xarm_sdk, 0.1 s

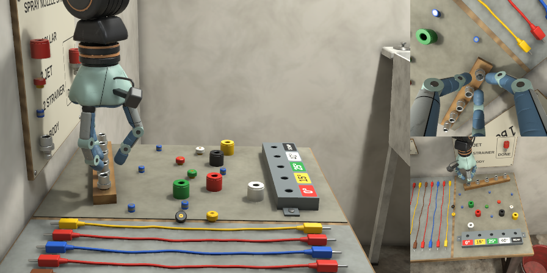R 540 -141 71, 0 0 -100, 92 39 0, 26, tips 0 -21 146, 18 11 146, -18 10 146. Camera 229 575 373, 19 -92 -33, -98 -21 2
arm.set_servo_cartesian([540.1, -140.6, 70.6, -179.8, -0.1, 112.6])
arm.set_gripper_position(157)
arm.move_thumb(0.0, -21.4, 146.3)
arm.move_index(18.3, 10.5, 146.4)
arm.move_middle(-18.1, 10.5, 146.4)

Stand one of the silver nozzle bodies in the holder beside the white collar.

arm.set_servo_cartesian([541.3, -140.5, 70.1, -180.0, -0.3, 111.7])
arm.set_gripper_position(161)
arm.move_thumb(0.0, -21.5, 146.3)
arm.move_index(18.6, 10.9, 146.5)
arm.move_middle(-18.4, 10.8, 146.5)
